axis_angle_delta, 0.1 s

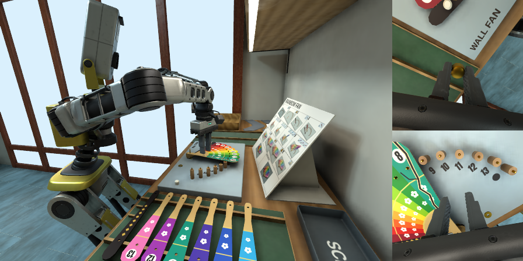R 460 -119 920, 0 -1 -100, -72 -70 1, 24. L 482 198 938, 0 0 -100, -100 6 0, 20. Base. Camera 389 -778 1186, 6 96 -27, 100 -7 -4

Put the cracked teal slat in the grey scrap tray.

right position: -1.0 4.1 0.0; rotation: 0.00 0.00 1.00 8.8
left position: 0.0 0.0 0.0; gripper: 0.0
base: 0.0 0.0 0.0
